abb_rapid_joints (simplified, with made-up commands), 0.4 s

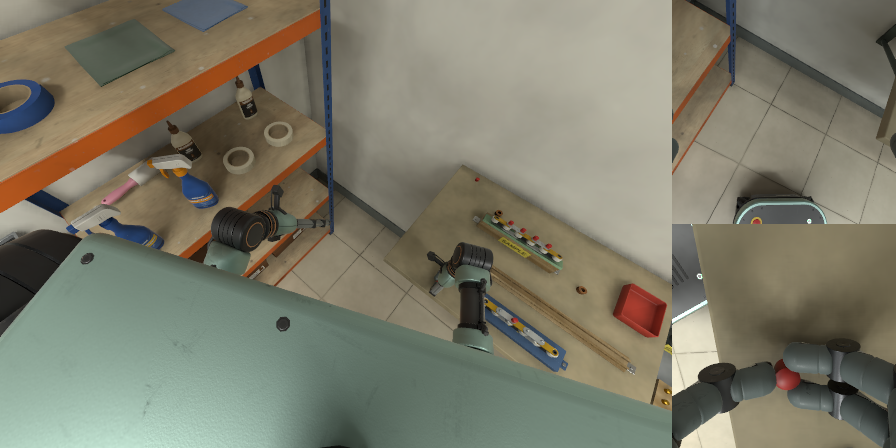R joints -1 0 85 0 -83 25, 404 -239 872, 0 0 -100, 91 -42 0, 4, tips 0 -12 129, 12 8 131, -12 9 130. L joints -28 4 138 12 -72 96, 394 205 1094, 60 -17 -78, -2 -98 20, 126, tips 0 75 145, 12 -74 147, -12 -74 147. Torso joints 945. Base. Camera 113 19 1687, 44 13 -89, 29 -96 0
T_ROB_R: MoveAbsJ [-1.4,0.2,84.7,0.0,-83.2,24.8], v10, fine, tool0;
T_ROB_R: g_MoveTo 3.8;
T_ROB_R: Set_thumb [0.0,-12.4,129.2];
T_ROB_R: Set_index [11.5,7.9,130.6];
T_ROB_R: Set_middle [-11.5,9.1,130.3];
T_ROB_L: MoveAbsJ [-28.2,3.8,138.3,12.0,-72.2,96.0], v10, fine, tool0;
T_ROB_L: g_MoveTo 126.1;
T_ROB_L: Set_thumb [0.0,75.1,145.4];
T_ROB_L: Set_index [11.5,-74.1,146.5];
T_ROB_L: Set_middle [-11.5,-74.1,146.5];
Set_torso [945.0];
Set_base [0.0,0.0,0.0];

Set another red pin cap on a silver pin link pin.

T_ROB_R: MoveAbsJ [-7.9,15.7,97.3,15.1,-88.2,26.8], v300, fine, tool0;
T_ROB_R: g_MoveTo 0.3;
T_ROB_R: Set_thumb [0.0,-10.0,127.5];
T_ROB_R: Set_index [11.5,5.3,129.2];
T_ROB_R: Set_middle [-11.5,7.5,129.3];
T_ROB_L: MoveAbsJ [-28.1,3.9,138.3,12.1,-72.3,96.1], v10, fine, tool0;
Set_base [0.1,0.1,0.0];
